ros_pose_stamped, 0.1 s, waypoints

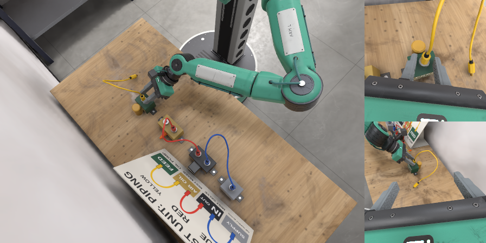R 479 -98 1181, 53 70 -48, 84 -37 39, 110. L 604 161 934, 71 -32 -63, -41 -91 0, 32. Base. Camera 734 588 1797, -18 -28 -94, -72 69 -7
right_pose: {position: {x: 0.4788, y: -0.0979, z: 1.1812}, orientation: {x: -0.664, y: -0.548, z: -0.496, w: 0.117}}
right_gripper: {position: 0.1100}
left_pose: {position: {x: 0.6037, y: 0.1613, z: 0.9341}, orientation: {x: 0.882, y: -0.192, z: 0.421, w: 0.090}}
left_gripper: {position: 0.0321}
base: {forward: 0.0000, left: 0.0000, turn_left: 0.000}

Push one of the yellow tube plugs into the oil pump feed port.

right_pose: {position: {x: 0.4787, y: -0.0988, z: 1.1805}, orientation: {x: -0.663, y: -0.548, z: -0.496, w: 0.117}}
left_pose: {position: {x: 0.6032, y: 0.1618, z: 0.9327}, orientation: {x: 0.882, y: -0.188, z: 0.423, w: 0.089}}
left_gripper: {position: 0.0394}
base: {forward: 0.0001, left: 0.0000, turn_left: 0.000}
